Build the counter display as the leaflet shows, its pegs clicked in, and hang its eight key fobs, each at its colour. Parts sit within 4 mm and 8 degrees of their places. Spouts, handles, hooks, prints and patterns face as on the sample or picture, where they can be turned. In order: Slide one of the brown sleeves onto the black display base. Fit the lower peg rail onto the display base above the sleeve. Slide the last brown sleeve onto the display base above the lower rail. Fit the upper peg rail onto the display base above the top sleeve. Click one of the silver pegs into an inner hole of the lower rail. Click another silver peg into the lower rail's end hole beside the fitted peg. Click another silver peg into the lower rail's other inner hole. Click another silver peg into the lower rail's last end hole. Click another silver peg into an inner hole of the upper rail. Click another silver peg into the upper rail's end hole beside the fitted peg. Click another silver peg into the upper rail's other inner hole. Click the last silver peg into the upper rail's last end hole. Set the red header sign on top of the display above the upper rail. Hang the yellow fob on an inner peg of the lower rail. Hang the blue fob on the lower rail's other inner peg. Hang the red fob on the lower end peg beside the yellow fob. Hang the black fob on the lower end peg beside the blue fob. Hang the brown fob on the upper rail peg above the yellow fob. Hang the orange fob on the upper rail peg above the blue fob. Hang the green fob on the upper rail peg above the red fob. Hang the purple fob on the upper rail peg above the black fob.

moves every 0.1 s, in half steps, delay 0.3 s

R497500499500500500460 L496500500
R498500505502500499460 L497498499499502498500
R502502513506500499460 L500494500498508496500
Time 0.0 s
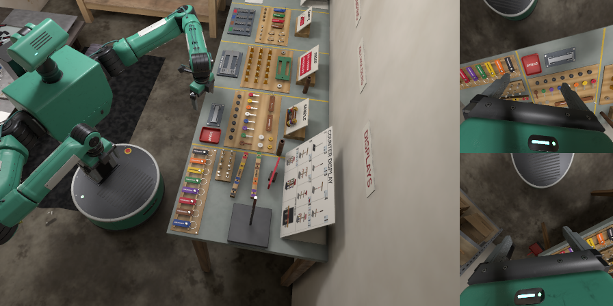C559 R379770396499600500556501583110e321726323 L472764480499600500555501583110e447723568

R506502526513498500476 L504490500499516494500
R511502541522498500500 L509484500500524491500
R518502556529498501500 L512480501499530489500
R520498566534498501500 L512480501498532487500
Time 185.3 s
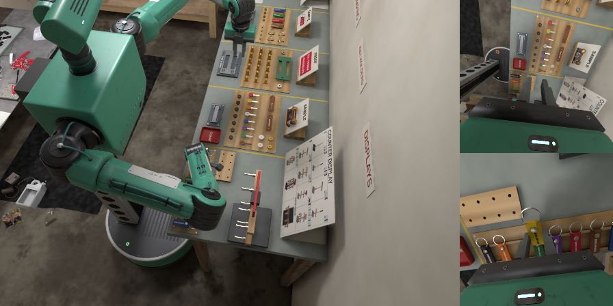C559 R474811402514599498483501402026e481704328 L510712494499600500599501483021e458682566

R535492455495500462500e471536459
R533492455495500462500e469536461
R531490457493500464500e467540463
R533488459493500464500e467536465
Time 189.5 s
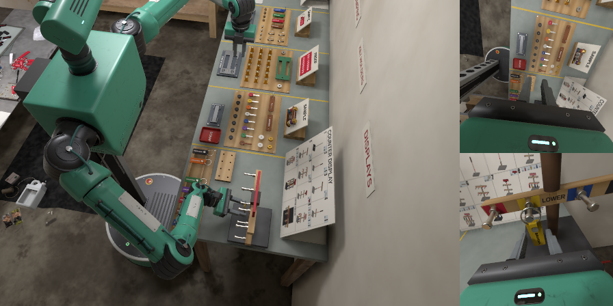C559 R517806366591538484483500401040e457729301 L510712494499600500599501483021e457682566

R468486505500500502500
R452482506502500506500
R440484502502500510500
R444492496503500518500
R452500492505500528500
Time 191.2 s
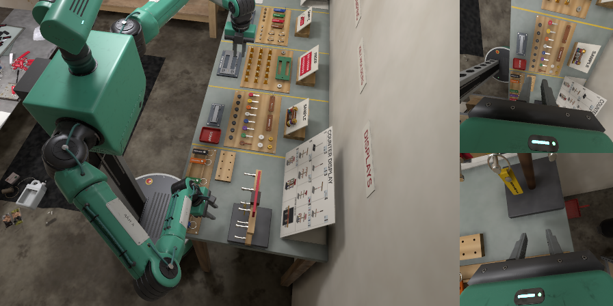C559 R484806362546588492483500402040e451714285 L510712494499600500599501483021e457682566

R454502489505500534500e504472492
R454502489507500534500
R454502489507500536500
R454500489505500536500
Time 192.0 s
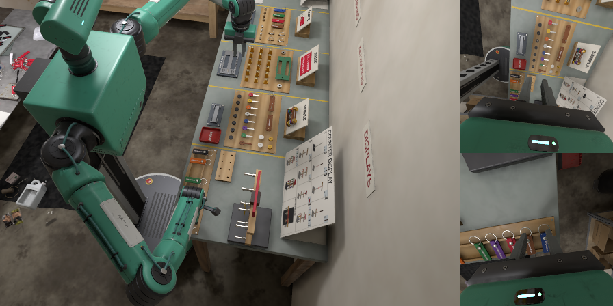C559 R464808358494600501482500402040e450704280 L510712494499600500599501483021e457682566

R470498493505500522500
R480498495502500514500
R490498498500500508500
hold
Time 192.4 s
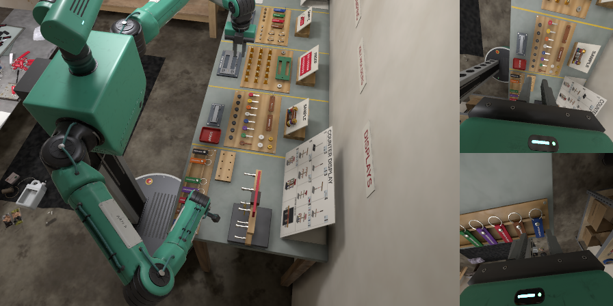C559 R455808356469595506482501402040e449704279 L510712494499600500599501483021e457682566

hold
hold
R494508498
R488520500
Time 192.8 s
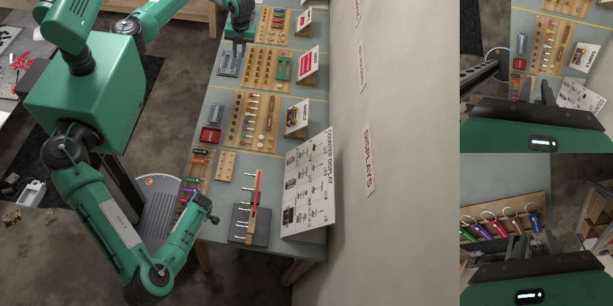C559 R453808355463592507482500402040e449704279 L510712494499600500599501483021e457682566

R484538503e506520512
R480548503e509524516
R478546503
R482538501
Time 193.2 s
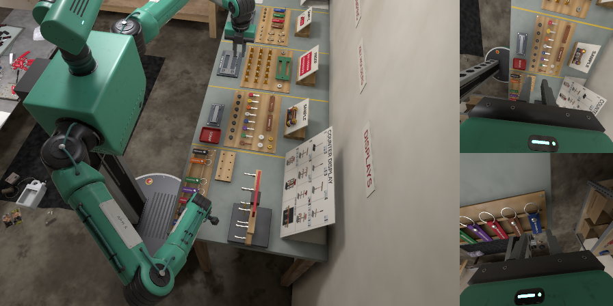C559 R452810355463592507482500402040e449706279 L510712494499600500599501483021e457682566

R488526500
R494512500
R496504500
hold
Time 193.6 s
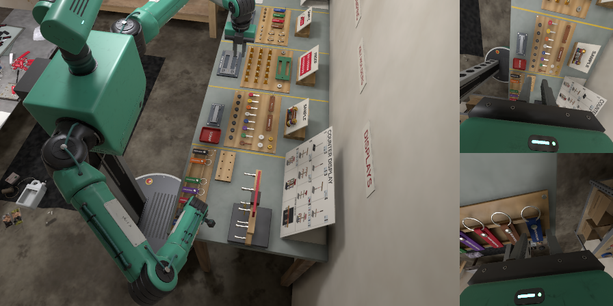C559 R448820356462592507482500402040e449711282 L510712494499600500599501483021e457682566

hold
R498498498500498500460
hold
hold
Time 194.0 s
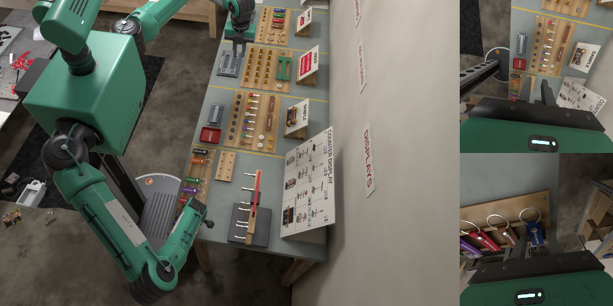C559 R447822356463593507482500402040e449712283 L510712494499600500599501483021e457682566

hold
R498496500
R498480500
R500464500500500498500
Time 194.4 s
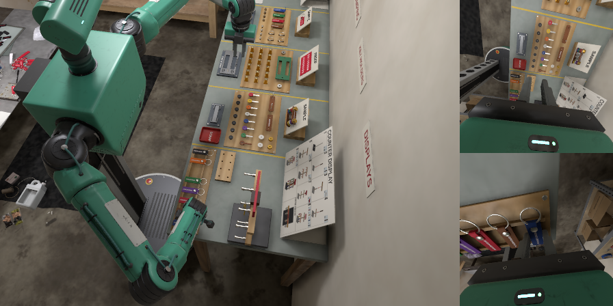C559 R447822356462592506483500401026e449712283 L510712494499600500599501483021e457682566

R508456498500502492500
R516456495497500484500
R526472495495500474500
R536490493495500468500
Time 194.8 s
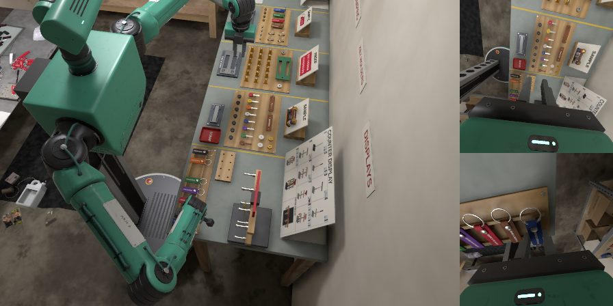C559 R448817356464593506483500401026e449710281 L510712494499600500599501483021e457682566

R540496493495500466500
R542496495493500464500
R542496495493500462500
R542496493495500462500
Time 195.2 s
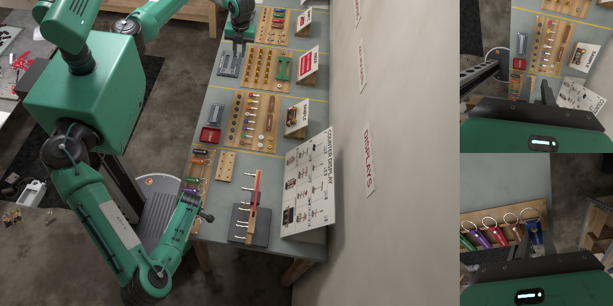C559 R455812355483599503483500401026e447706278 L510712494499600500599501483021e457682566

R540494493495500464500
R540494493493500464500
R542494493493500462500
R542492493495500462500
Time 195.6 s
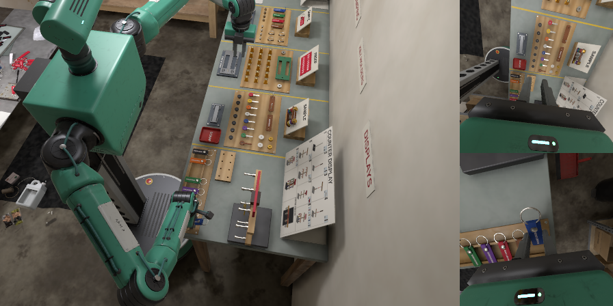C559 R464811353511599498483500401026e445707277 L510712494499600500599501483021e457682566

R540492493495500464500
R540490495493500464500e500518506
R540490495493500462500
R540490493495500462500
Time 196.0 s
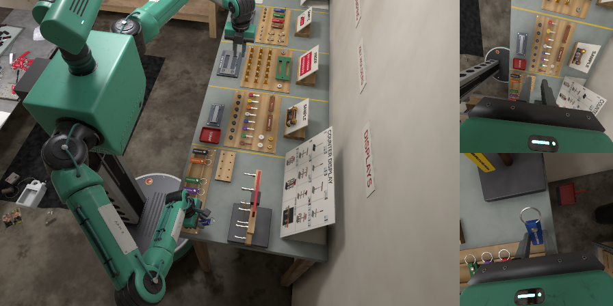C559 R474810352538592493483500401026e442711277 L510712494499600500599501483021e457682566

R538490493495500464500
R538488493493500464500
R540488493493500464500
R538488495493500464500
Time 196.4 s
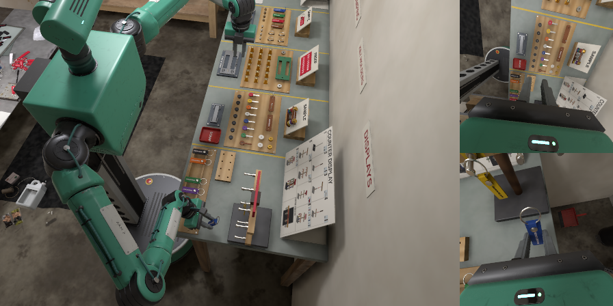C559 R483808351562578489483500401026e441716278 L510712494499600500599501483021e457682566

R538488495495500462500
R538488493495500464500
R540488493495500470500e513514518
R542490493495500476500
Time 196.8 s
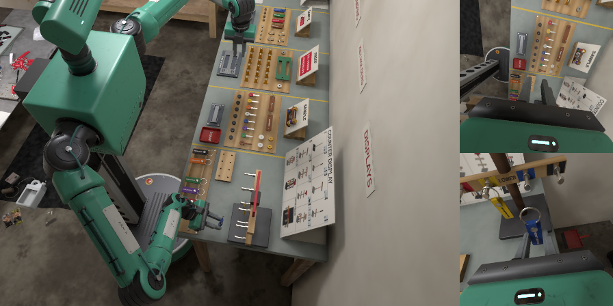C559 R492806350580558485483499401026e441722280 L510712494499600500599501483021e457682566

R540492493497500484500
R532496493
R518498495
hold
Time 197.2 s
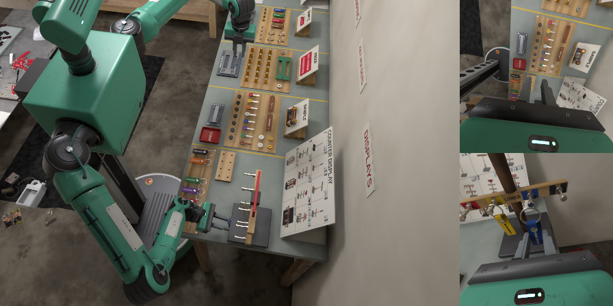C559 R502804348591539484483499401026e442726284 L510712494499600500599501483021e457682566

hold
hold
R510498498
R522498495500500502500
R530500495
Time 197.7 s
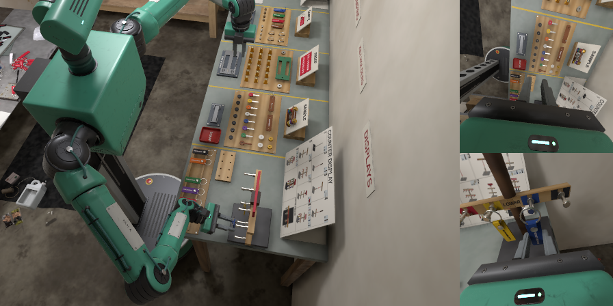C559 R505803347591538484483499401026e443725284 L510712494499600500599501483021e457682566

R532502493
R524504493
R512506496
R504508498e508500508
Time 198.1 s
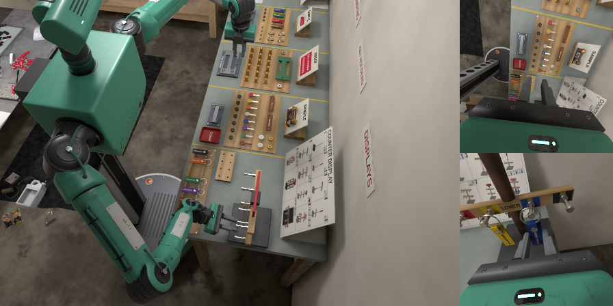C559 R510804347591539484483499401026e444724285 L510712494499600500599501483021e457682566

R500508500500498500514
hold
hold
hold
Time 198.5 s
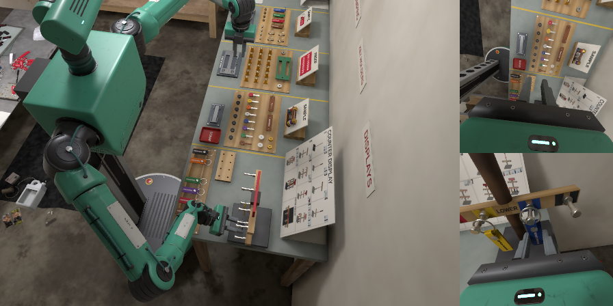C559 R514805346591539484483499401026e446724286 L510712494499600500599501483021e457682566

hold
hold
hold
hold
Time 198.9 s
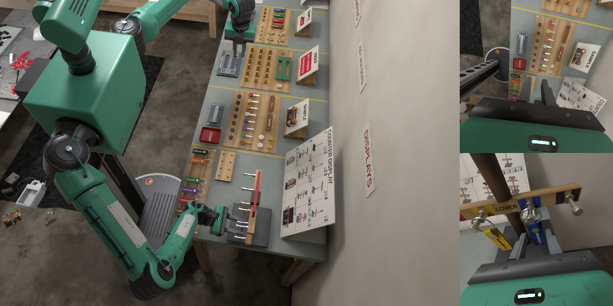C559 R514806346591539485484499401040e446724286 L510712494499600500599501483021e457682566

hold
R484492501
R466486505
R450484510502500504500
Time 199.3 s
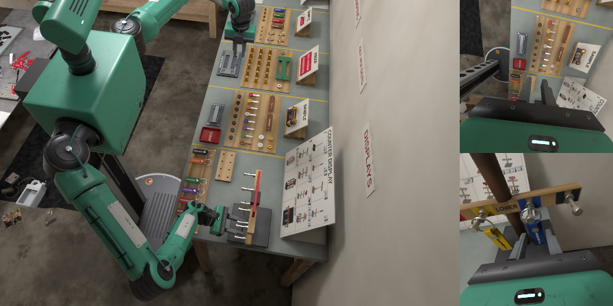C559 R514806346591539485484499401040e446724286 L510712494499600500599501483021e457682566

R442484512502500510500
R449492518503500520500e500488492
R457500521505500528500e510484500
R465504525505500532500
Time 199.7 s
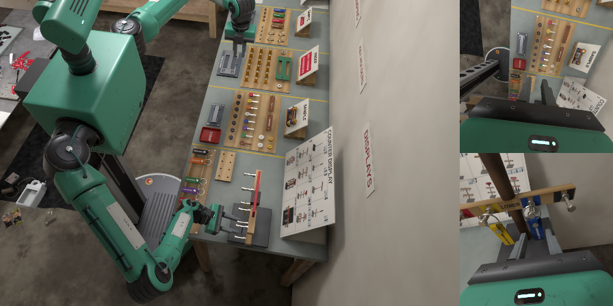C559 R508804347590540485484500401040e444724284 L510712494499600500599501483021e457682566

R465508525505500534500
R463508525507500536500
R463508525507502536500
R463508525507500534500
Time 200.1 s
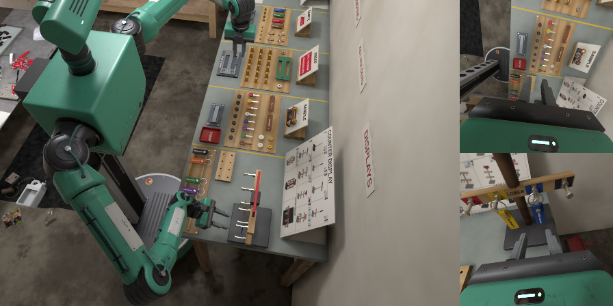C559 R498803352581557486483499401040e444721283 L510712494499600500599501483021e457682566

R463506525505500534500
R463506525505500536500
R461506525507500536500
R461504525507500534500
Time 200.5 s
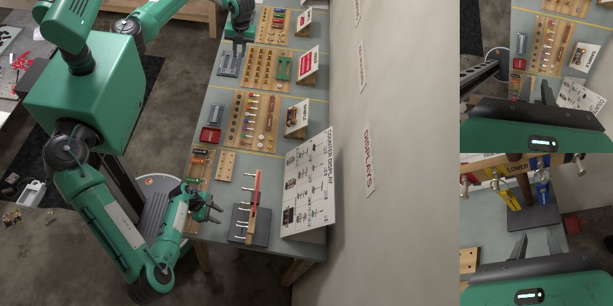C559 R490805358563577489483500401040e447718283 L510712494499600500599501483021e457682566

R461504523505500534500
R461504523505500536500e524484515
R461504525507500536500e524484515
R461502525507500536500
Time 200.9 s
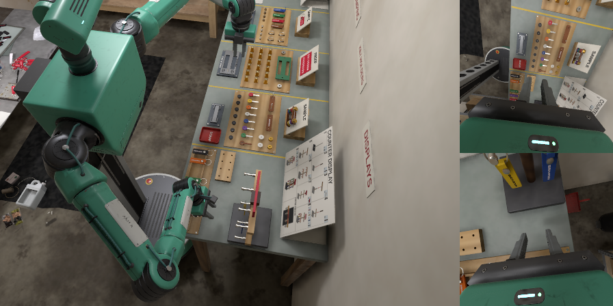C559 R482807364540591493483500401040e450715285 L510712494499600500599501483021e457682566

R461502525505500534500
R459502525505500534500
R459500525507500536500
R461500525507500536500
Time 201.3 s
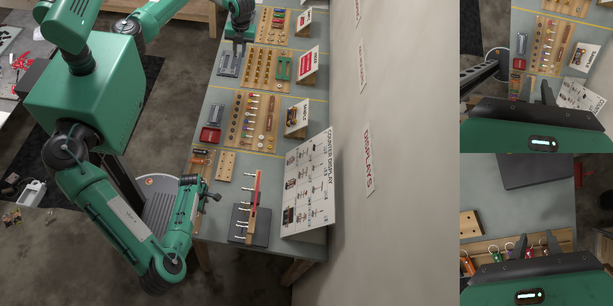C559 R473808369514599498483500401040e455712288 L510712494499600500599501483021e457682566

R461500523505500534500
R461500523505500534500
R465498521505500532500
R472498515505502522500
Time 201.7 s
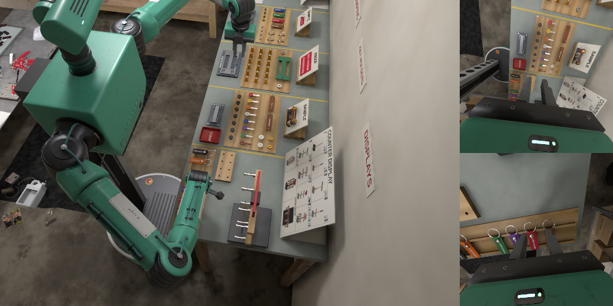C559 R465808375487599502483500401040e458713292 L510712494499600500599501483021e457682566

R482498509502502514500
R490498502
R496498500
hold
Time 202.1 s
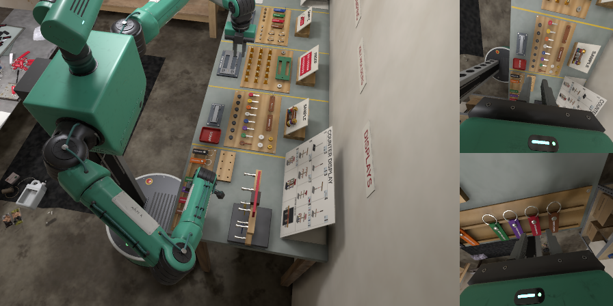C559 R458808380466594506482500402040e460716295 L510712494499600500599501483021e457682566

hold
hold
hold
R498500496
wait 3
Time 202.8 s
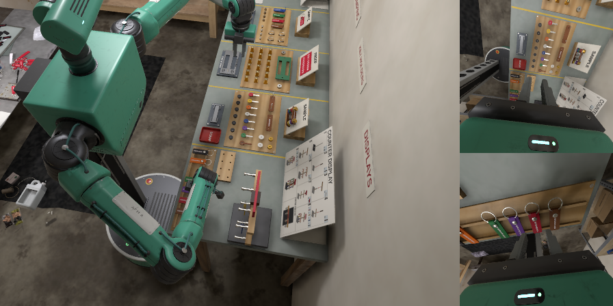C559 R457808381463593506482499402040e460716296 L510712494499600500599501483021e457682566

R494508500
R488520500502498500500
R482536503
R480548503
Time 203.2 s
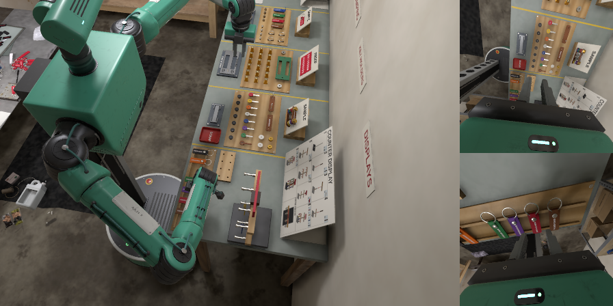C559 R457808381463593506482499402040e460716296 L510712494499600500599501483021e457682566

R480546503
R484536503e498518512
R488524500502500500500e500510508
R492512500
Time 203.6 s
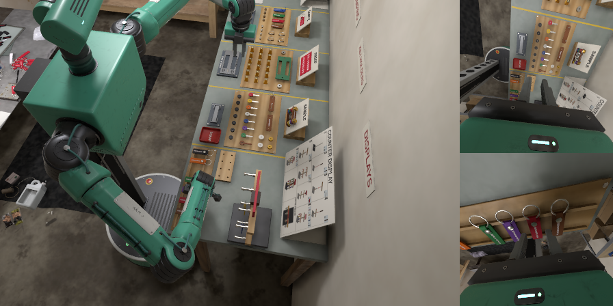C559 R454817381463593506483500402040e459721297 L510712494499600500599501483021e457682566

hold
R498500498
R498500498500500500460
hold
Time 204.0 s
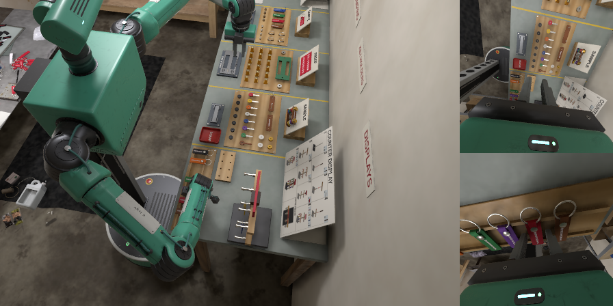C559 R452822382463592507483501401040e458724299 L510712494499600500599501483021e457682566

hold
hold
R498496498
R498480498
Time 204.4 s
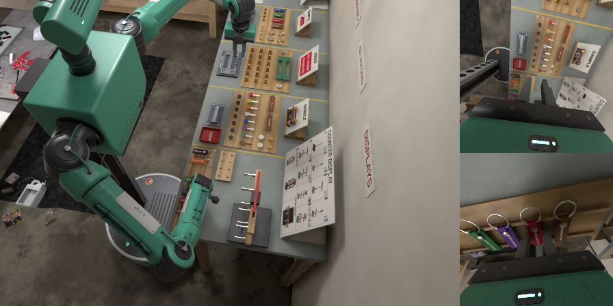C559 R452822382462592507483500401026e458725299 L510712494499600500599501483021e457682566

R500464500500500498500
R508456500498500492500
R518456499497500484500
R528470499495500474500
R538488499495500468500
